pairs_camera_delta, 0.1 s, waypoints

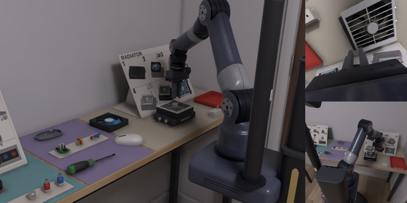R 108 -31 1855, -3 94 33, -72 21 -66, 18. Base. Camera 692, 3 -94 -34

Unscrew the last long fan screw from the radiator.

position x=-14 y=+7 z=+3 rotation rx=-0.2 ry=+5.7 rz=+2.1 grip=+1 | base forward=+0 left=+0 turn_left=+0.0
